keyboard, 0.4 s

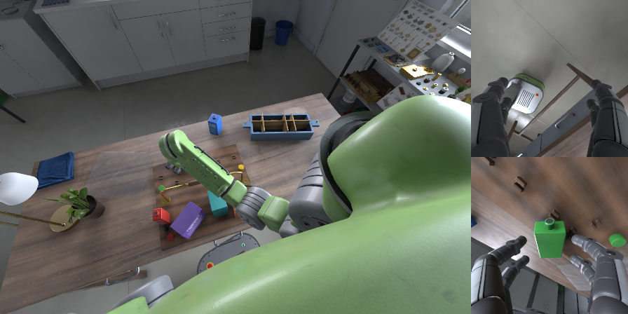R -237 687 384, -22 92 32, -49 18 -85, 71, tips 19 -44 147, 18 44 147, -18 43 147, -18 -44 147. L -532 648 -337, 0 100 0, -84 0 55, 126, tips 18 74 147, 18 -74 147, -18 -74 147, -18 74 147. Base. Head -30 60. Camera 772, 0 87 50, 100 0 0

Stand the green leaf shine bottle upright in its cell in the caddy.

R> d1 f27 w2 i1
